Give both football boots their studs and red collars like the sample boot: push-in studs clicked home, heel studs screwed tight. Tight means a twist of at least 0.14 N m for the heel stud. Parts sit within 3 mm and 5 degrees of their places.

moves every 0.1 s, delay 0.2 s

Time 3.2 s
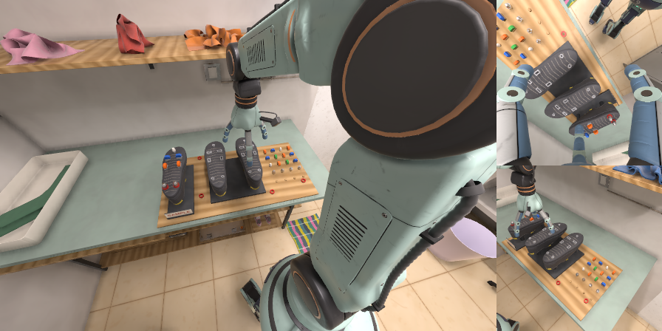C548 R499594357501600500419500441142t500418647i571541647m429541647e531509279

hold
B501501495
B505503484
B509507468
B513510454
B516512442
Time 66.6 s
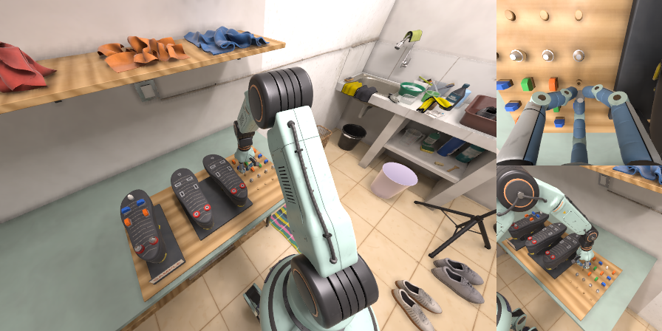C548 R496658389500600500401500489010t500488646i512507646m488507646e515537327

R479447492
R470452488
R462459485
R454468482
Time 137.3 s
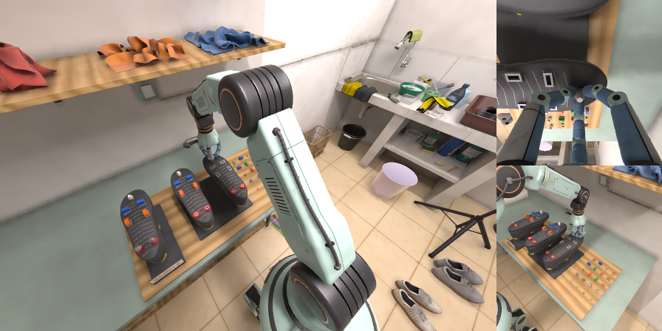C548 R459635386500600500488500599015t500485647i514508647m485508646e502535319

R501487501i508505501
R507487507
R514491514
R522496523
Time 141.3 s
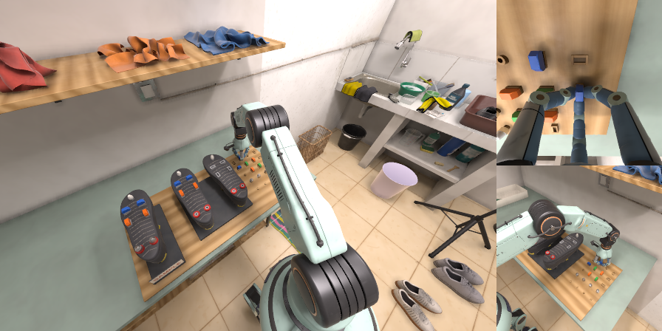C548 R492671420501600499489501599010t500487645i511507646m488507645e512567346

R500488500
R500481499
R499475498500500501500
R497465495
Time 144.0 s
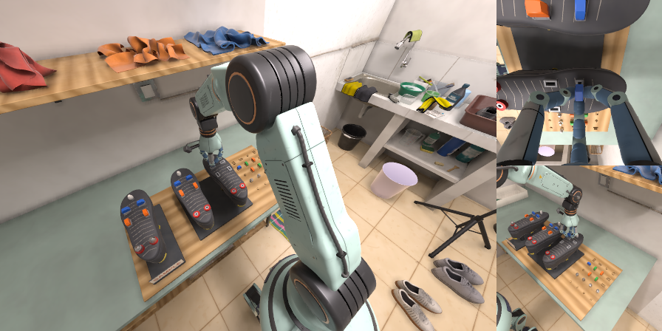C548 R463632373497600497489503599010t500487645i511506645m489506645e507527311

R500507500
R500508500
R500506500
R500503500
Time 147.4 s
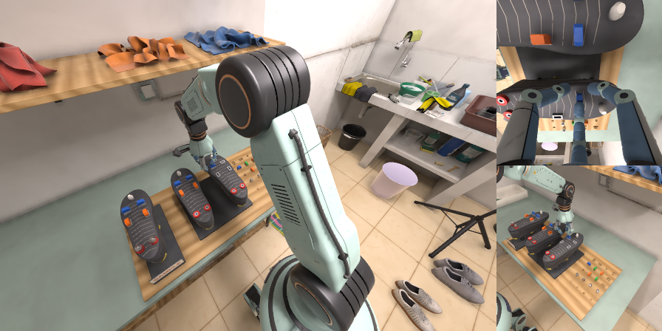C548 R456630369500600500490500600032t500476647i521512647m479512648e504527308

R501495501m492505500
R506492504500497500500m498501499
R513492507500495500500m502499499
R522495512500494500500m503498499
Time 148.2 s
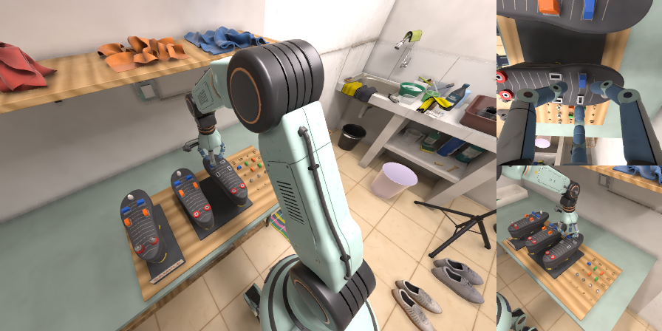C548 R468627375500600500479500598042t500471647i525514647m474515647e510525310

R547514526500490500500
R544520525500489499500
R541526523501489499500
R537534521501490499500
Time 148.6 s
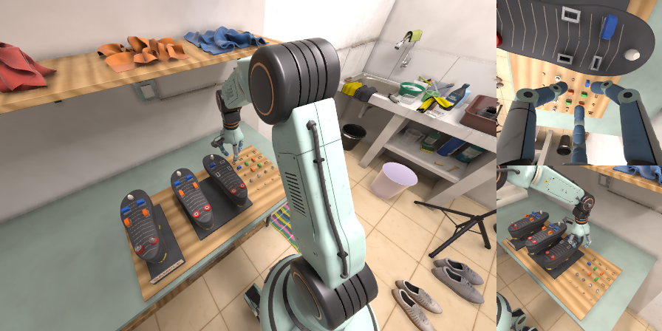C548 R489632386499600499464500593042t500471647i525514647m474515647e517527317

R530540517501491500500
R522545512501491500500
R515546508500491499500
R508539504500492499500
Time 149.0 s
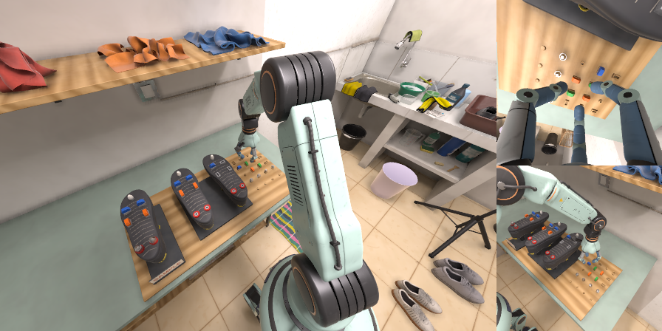C548 R505648395499600500450500587042t500471647i525514647m474515647e520535327

R503530502501494500500
R501518501
R500509500501499500500
R500504500
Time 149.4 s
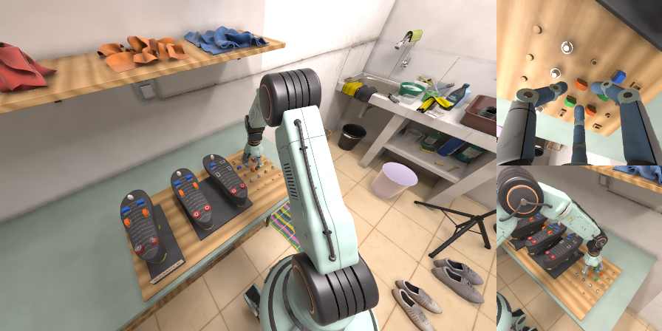C548 R508664396500600499441500581042t500471647i525514647m474515647e520542334

hold
R500500500
hold
hold
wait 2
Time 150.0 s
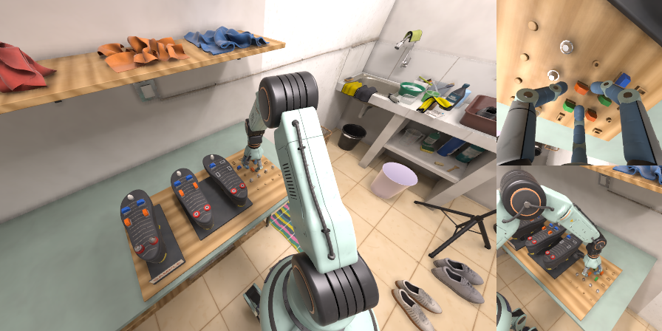C548 R508665396500600500440500580042t500471647i525514647m474515647e519543334

hold
R500507499t500513500i489493500m511494500
R500514499
R500515499t500513499i489493499m511493499
R500512499m506496499
R500506500t500502499i498499499m502499499
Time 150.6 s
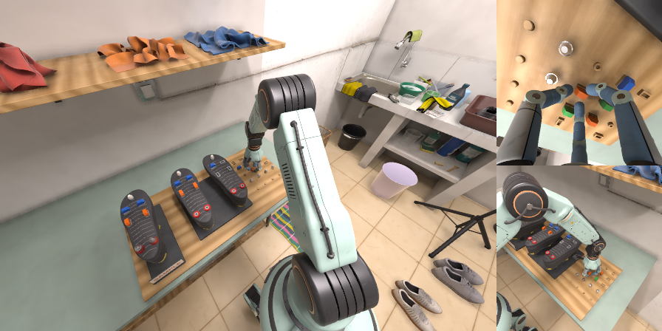C548 R508670396500600500440500580019t500484647i515508647m484510647e519545336

Rt500507497i491495496m508495496
Rt500514493i482490489m517490489
Rt500514493i482490489m518490489
Rm516491490
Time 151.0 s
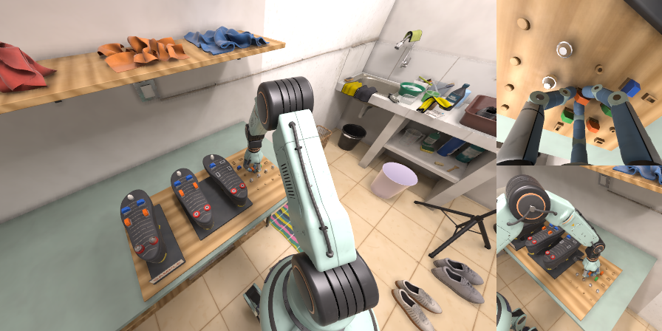C548 R508671396500600500440500580010t500488646i511506646m488506645e519546336

Ri484492490m515492491
Rt500511494
hold
R500498500
R500496500
R500492500
R500488500
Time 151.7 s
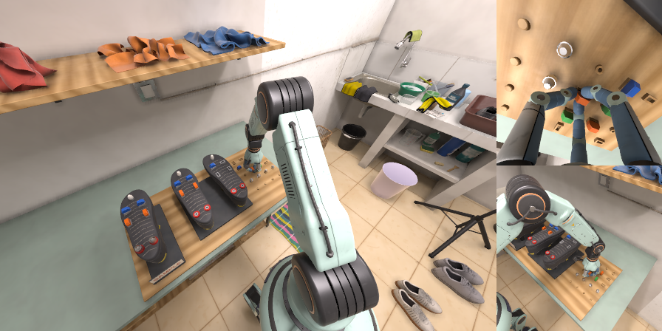C548 R508671396500600500440500580009t500488645i511506645m488506645e519545336

R500482500
R499476499
R496466497
R493458493
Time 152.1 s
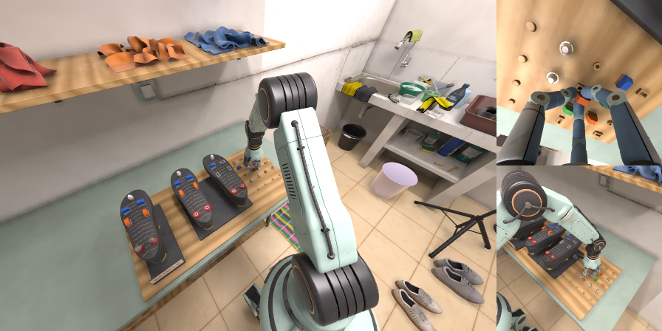C548 R508664396500600500440500580009t500488645i511506645m488506645e520541333

R486453486500500501500t500513493i483491489m517492490
R479451480t500514492i481490487m519491488
R472457473500500500500
R466467468501500500500
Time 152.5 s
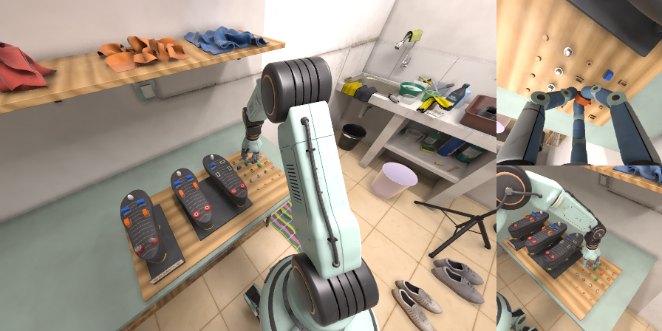C548 R503645391499600501440498580009t500489645i511506645m488506645e520529320

R461475463i480489487m519490488
R460483462500500501500t500514492m520490487
R460490462i480489486
R463496464
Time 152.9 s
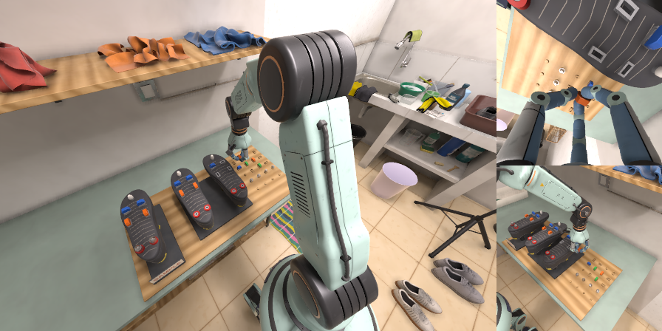C548 R487631377499600503441497580008t500489645i511506645m488506645e517521307

R469500470500500501500
R477503478
R486504487
R493505494
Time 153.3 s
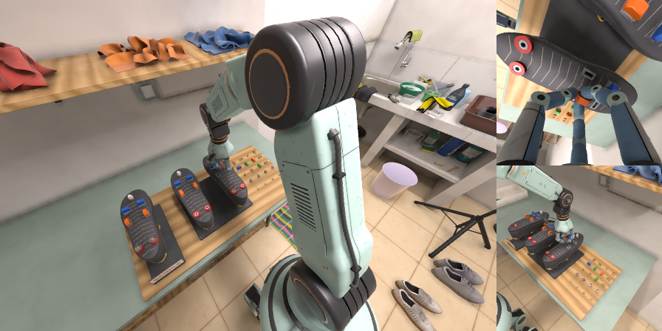C548 R472630363498600504441496580008t500489645i511506645m489506645e514519300

hold
hold
R500500500
hold
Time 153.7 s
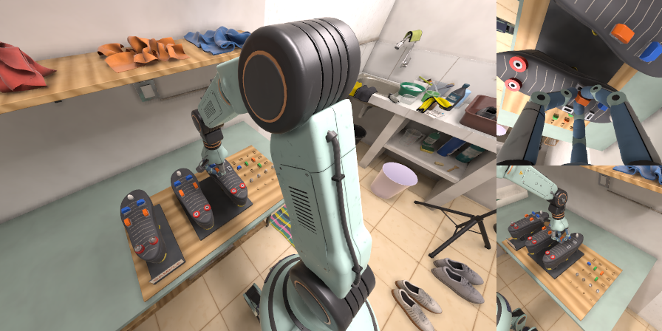C548 R469631360498600503441496580008t500489645i511506645m489506645e513519300

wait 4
R500501500
R500503500
R500506500
R500508500
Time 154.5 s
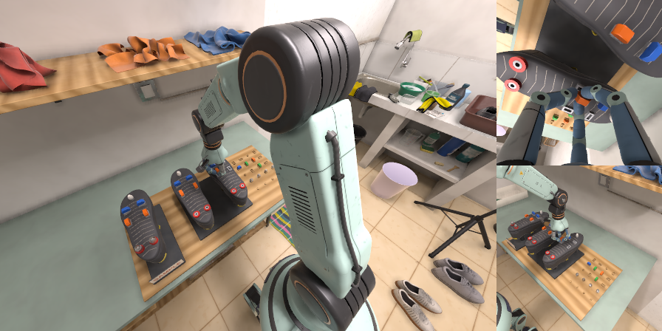C548 R469632360498600503441496580008t500489645i511506645m489506645e512519301

R500507500
R500505500
R500503500i479490486
hold
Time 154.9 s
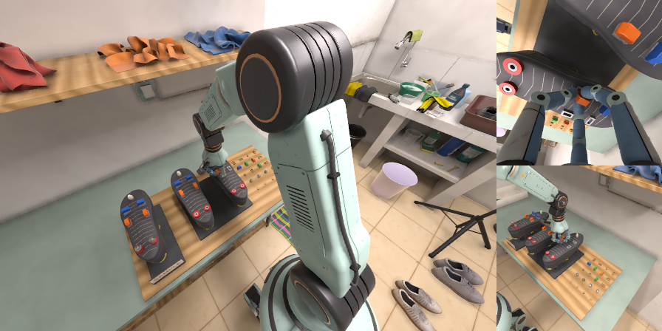C548 R469635360498600503441496580008t500489645i511505645m489506645e512520302

R500501500t500515491i478490485m521490486
hold
Rt500512494i483492490m516492491
R500500500t500504498i494497497m506497497
Rt500499500i501500500m499500500
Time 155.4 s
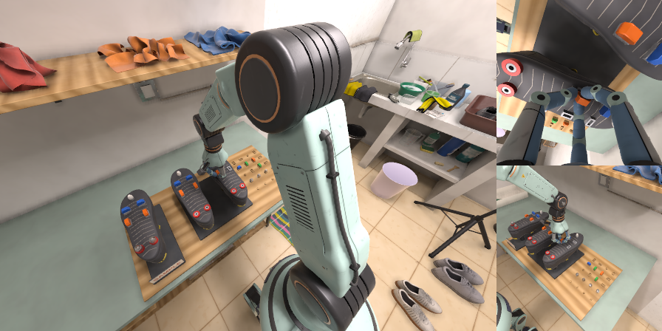C548 R469635360498600503441496580008t500489645i511506645m489506645e511520302

Rt500497500i503501500m498501500
Rt500495500i504502500m496502500
R500499500t500490500i508505500m492505500
Rt500491501i507505501m493505501
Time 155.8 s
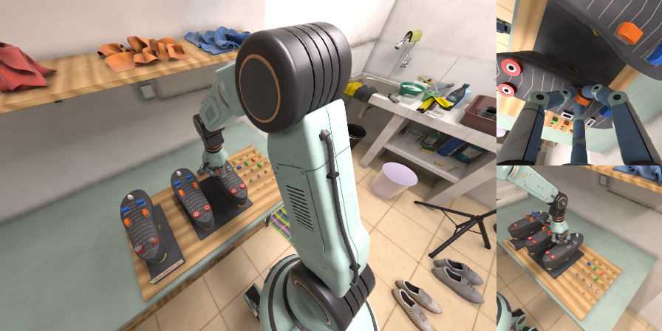C548 R469635360498600503441496580013t500486645i513507646m486507645e512520302

R500498500m496503501
R500497500
R499494499
R498491498499500500500
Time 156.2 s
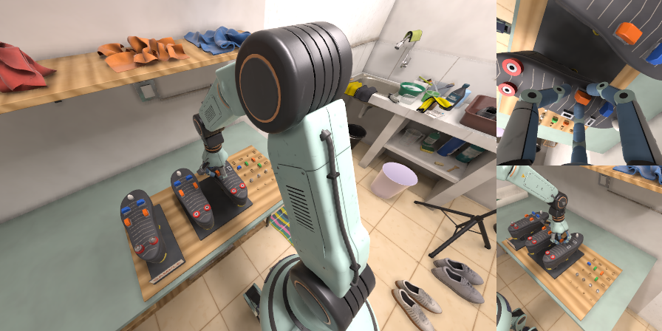C548 R469635360498600503441496580030t500477646i520511646m480512646e512520301

R496489495498500499500
R493489492498500498500
R493494492m499500500
R494499492499500499500
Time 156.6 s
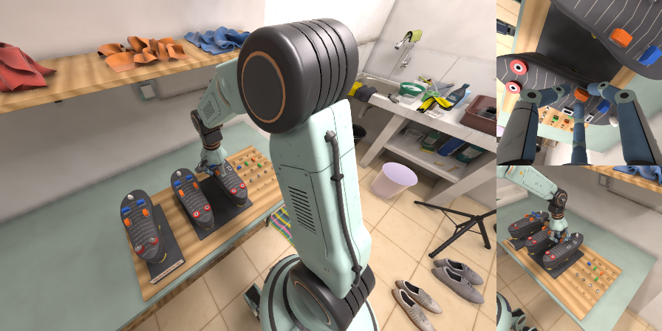C548 R468630358499600501441498580031t500477646i520512646m480512646e512519300

R497505495
R499509499
R500510501
R500511500
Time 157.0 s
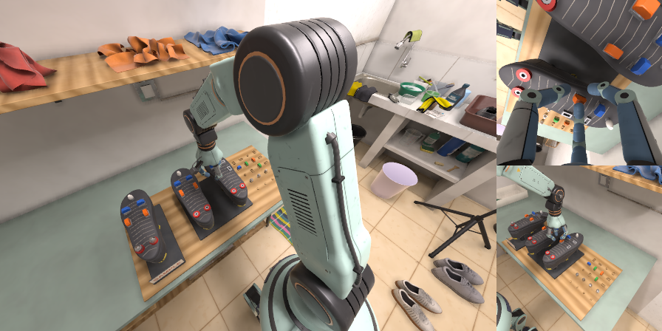C548 R466631356500600501441500580031t500477646i521512646m479511646e511519300

R500510499m498503503
R500508498m497504504
R500502498m497504505
R499496498m496505506
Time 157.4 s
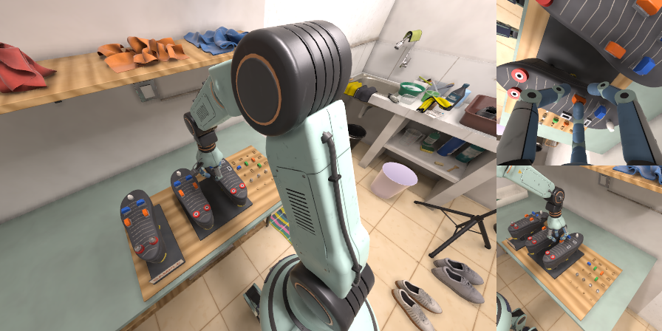C548 R466632356500600502441499580029t500477646i521512646m481509643e510519300

R499496499
hold
hold
hold
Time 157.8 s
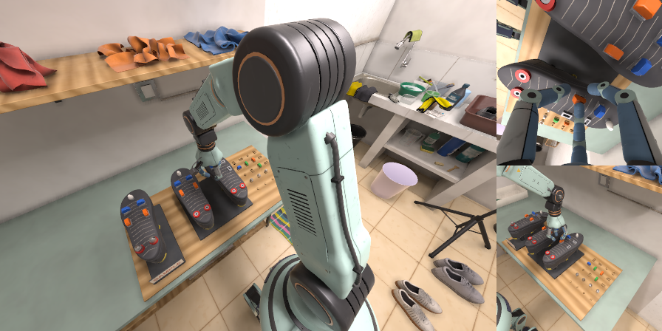C548 R466630356500600501441500580032t500477646i520512646m478513648e511519299

R500498500t500494500i505503500m494504500
R501495501500499500500m493505500
R504493506500496500500m496502498
R508493512500492501500m500499498
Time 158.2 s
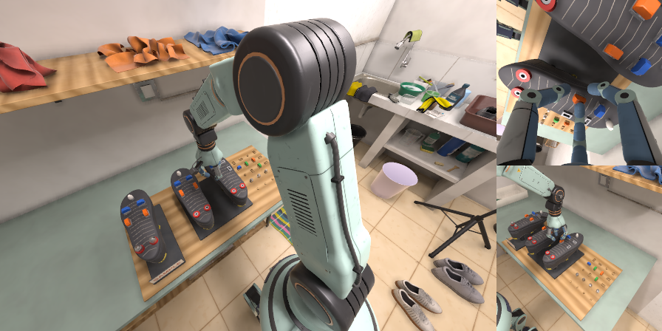C548 R466629356500600500440500580038t500474646i523513646m476515649e512519299

R515495522500489501500
R521498531500487500500
R526501539500485499500
R530503544500483499500
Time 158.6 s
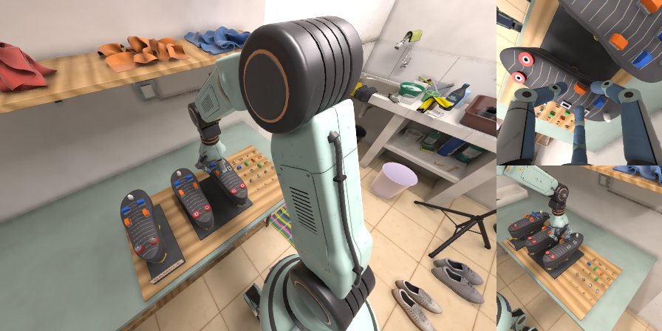C548 R471627363499600500430499572043t500471646i525514646m474515647e514519302

R531505546500483500500
R531507546501482500500
R531511546501481500500
R530515545501482500500
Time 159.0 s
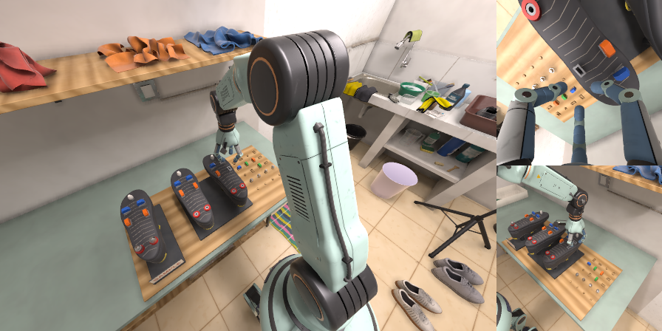C548 R484628382499600499414500551043t500471646i525514646m474515647e516526314

R529520543501482500500
R528525541501482500500
R525533538501482500500
R522540533501483499500
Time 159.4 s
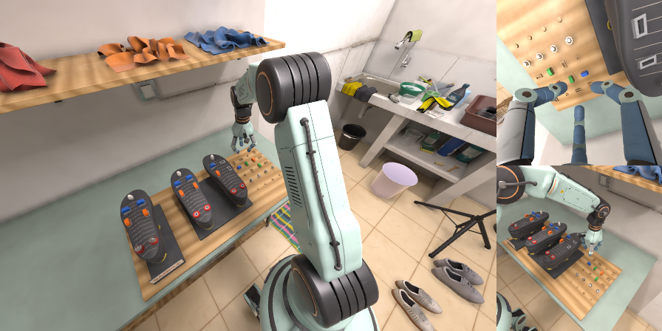C548 R498636401499600499403499525043t500471646i525514646m474515647e519537328

R516545525501485499500
R510545517501486500500
R506540510501487500500
R503531505502490500500
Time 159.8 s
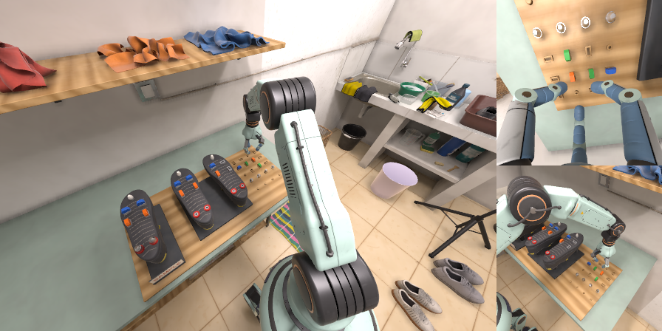C548 R507653414500600498400500501043t500471646i525514646m474515647e521552341

R500520501501495500500
R500511500
R500504500
hold
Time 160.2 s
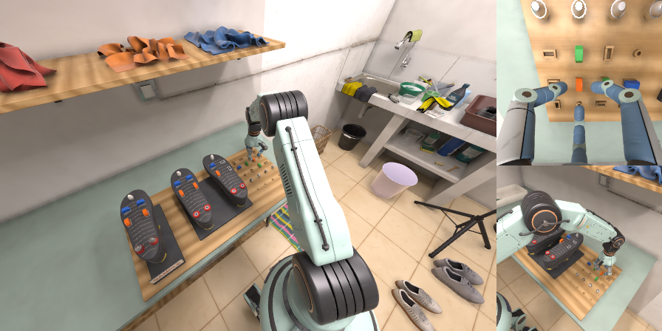C548 R508665416500600499401499489043t500471646i525514646m474515647e521557344

hold
hold
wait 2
R500507500501500500500t500511500i490495500m510494500
R499513500
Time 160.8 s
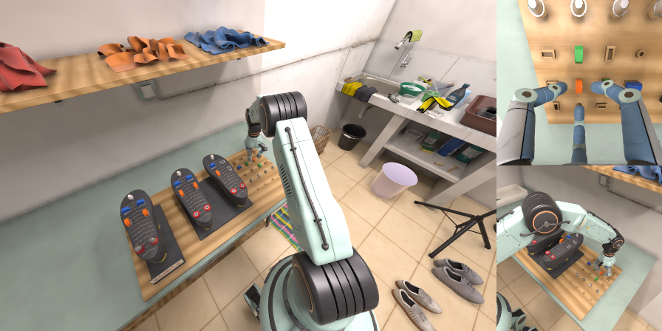C548 R508666416500600499401500489043t500471646i525514646m474515647e520557344

R499514500t500511500i490494500m510494500
R500511501t500502500i497498499m503498499
Rt500508496i489493494m511493494
Rt500502500i497498499m503498499
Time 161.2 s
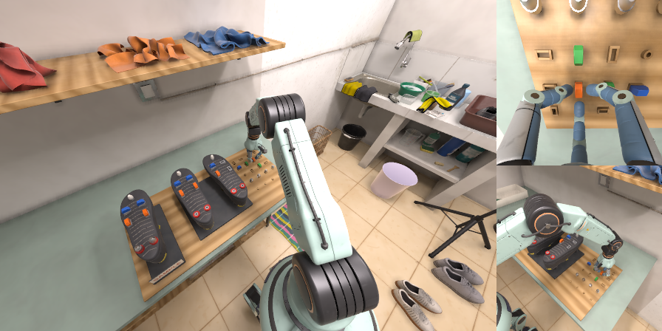C548 R508670416500600500401500489021t500482646i516509647m484509647e520560345

R500500500t500509497i489494495m511494495
Rt500515493i482490489m518490489
Rt500518489i478487484m522487484
Rt500517490i479487485m521488485
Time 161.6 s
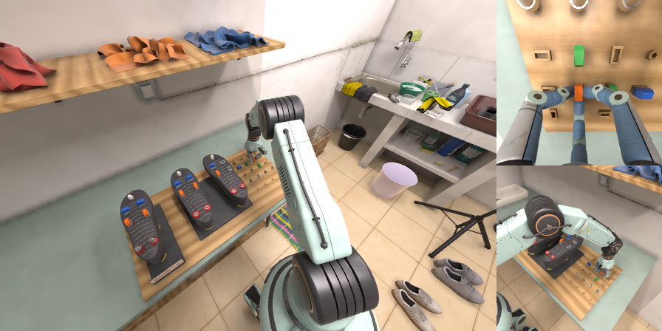C548 R508672417500600500401500489011t500486645i511507645m489506645e520560345

hold
Rm520488486
R500498500
R500495500
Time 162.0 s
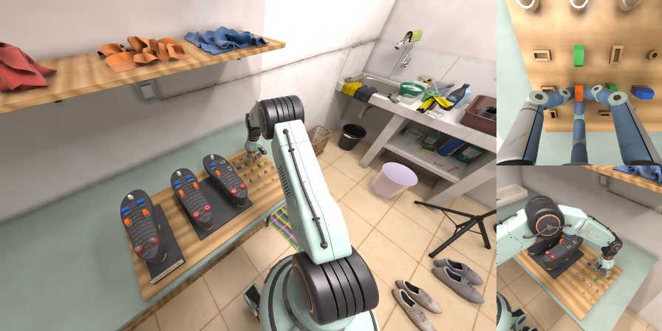C548 R508672417500600500401500489009t500487645i510507644m490506644e520560345

R501491500
R501488499
R500483499
R499476499
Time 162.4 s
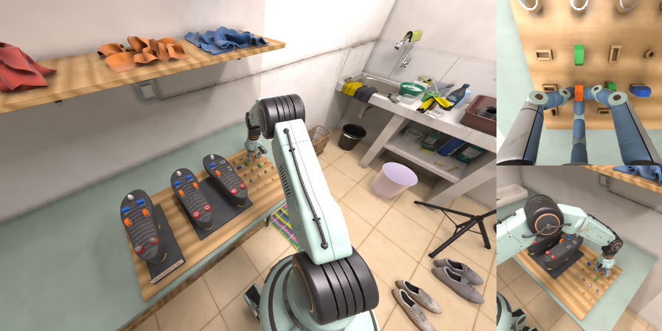C548 R508669417500600500401500489008t500487645i510506644m490506644e520558344

R497466495499500499500
R494457491
R489452483m519489487
R484451474499499500500
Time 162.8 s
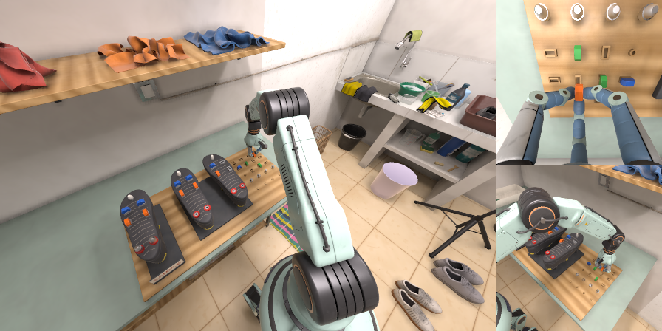C548 R507656415500600500401500489008t500487645i510506644m490506644e520549339

R479458465498499499500
R475466459498500499500
R471475454i480486485
R470484451
